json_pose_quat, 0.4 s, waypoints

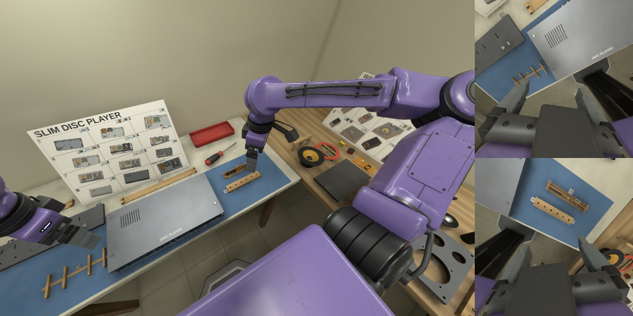R 381 -249 202, 0 0 -100, 65 -76 0, 94. L 379 251 201, 0 0 -100, -64 -77 0, 94. Base. Head -29 50. Camera 118 -36 596, 56 -31 -77, -48 -88 0
{"right": {"position": [0.381, -0.249, 0.202], "rotation": [0.001, -0.939, -0.345, 0.001], "gripper": 0.094}, "left": {"position": [0.379, 0.251, 0.201], "rotation": [0.002, 0.940, -0.342, -0.001], "gripper": 0.094}, "base": [0.000, 0.000, 0.000], "head": [-0.499, 0.879]}

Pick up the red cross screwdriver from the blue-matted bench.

{"right": {"position": [0.381, -0.250, 0.202], "rotation": [0.000, -0.940, -0.341, 0.001]}, "left": {"position": [0.380, 0.250, 0.201], "rotation": [0.001, 0.940, -0.342, -0.001]}, "base": [-0.001, 0.000, 0.038]}
